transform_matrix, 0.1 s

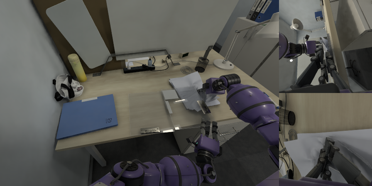R 664 -551 31, 56 -15 -81, -78 22 -58, 0. L 429 -439 30, 80 -60 2, -1 -4 -100, 1. Camera 181 -13 599, 68 -13 -72, -19 -98 0
right matrix: -0.265 -0.783 0.563 0.664 -0.964 0.219 -0.149 -0.551 -0.007 -0.582 -0.813 0.031; gripper: 0.000
left matrix: -0.600 -0.007 0.800 0.429 -0.799 -0.042 -0.599 -0.439 0.038 -0.999 0.020 0.030; gripper: 0.001

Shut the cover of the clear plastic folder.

right matrix: -0.275 -0.798 0.537 0.664 -0.961 0.230 -0.150 -0.552 -0.004 -0.557 -0.830 0.006
left matrix: -0.604 -0.008 0.797 0.416 -0.795 -0.055 -0.604 -0.439 0.049 -0.998 0.027 0.030; gripper: 0.000
